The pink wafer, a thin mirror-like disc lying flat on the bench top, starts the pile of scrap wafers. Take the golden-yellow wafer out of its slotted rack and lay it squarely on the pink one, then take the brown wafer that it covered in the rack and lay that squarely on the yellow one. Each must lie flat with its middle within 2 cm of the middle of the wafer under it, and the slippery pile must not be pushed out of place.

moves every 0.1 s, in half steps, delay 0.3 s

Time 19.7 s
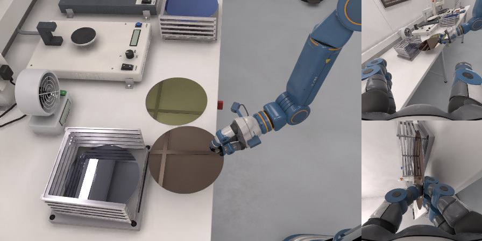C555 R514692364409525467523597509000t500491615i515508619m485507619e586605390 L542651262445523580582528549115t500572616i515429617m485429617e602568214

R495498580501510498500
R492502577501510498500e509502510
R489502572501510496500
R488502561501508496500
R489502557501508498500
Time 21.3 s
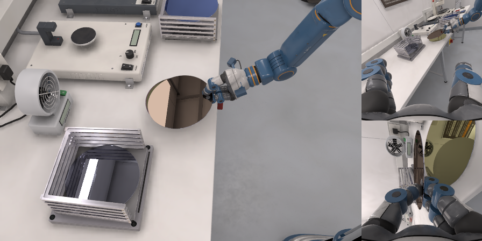C555 R511693407407532485532595505000t500491615i515508619m485507619e593606399 L542651262445523580582528549115t500572616i515429617m485429617e602568214

R495516535501500498500
R496516532501500498500
R496516530
R495518526499502498500
R496520522
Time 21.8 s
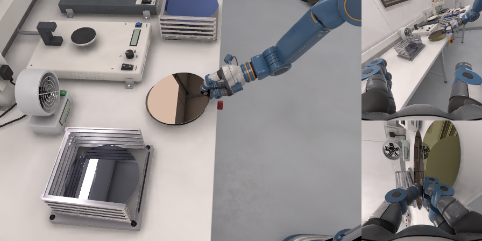C555 R509697415408535485534594506000t500491615i515508619m485507619e593611400 L542651262445523580582528549115t500572616i515429617m485429617e602568214

R499520511499500498500
R501516504
R502510499
hold
hold
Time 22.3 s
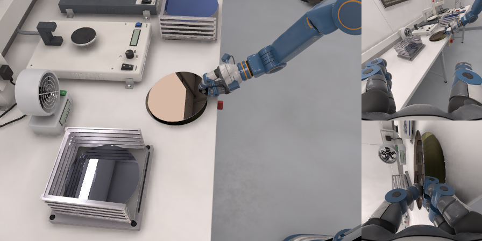C555 R508702421408537485536593506000t500491615i515508619m485507619e592618402 L542651262445523580582528549115t500572616i515429617m485429617e602568214

R500498500
R500498500502500499500t500515488i500485491m500486491
R500498500502500491500t500505496i500495497m500495497
R500496500502500483500t500499500i500500499m500501500
R498496499504500476500t500499500i500504498m500503497
R498498499504500470500t500498500i500503497m500504498
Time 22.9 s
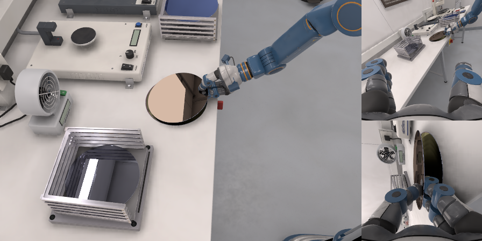C555 R508703421409538485537593506000t500491615i515508619m485507619e592619402 L542651262445523580582528549115t500572616i515429617m485429617e602568214

R496498499506500469500t500498500i500504498m500503497
R496498499505500474500t500493500i500507498m500507498
R500498500504500478500t500486500i500515499m500514499
R505498503502500485500t500481500i500518500m500519500
R509496502502500491500t500480500i500519500m500519500
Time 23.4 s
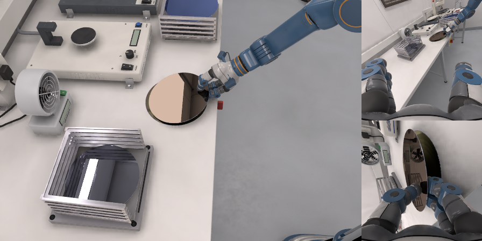C555 R507703420420559487558581510001t500488615i515512617m485512617e589611397 L542651262445523580582528549115t500572616i515429617m485429617e602568214

R513496501t500480501i500520501m500520501
R515494502t500481501i500520501m500520501
R519494503t500485500i500519500m500519500
R522496504i500518500m500518500
R522496504i500515499m500515499e506488500
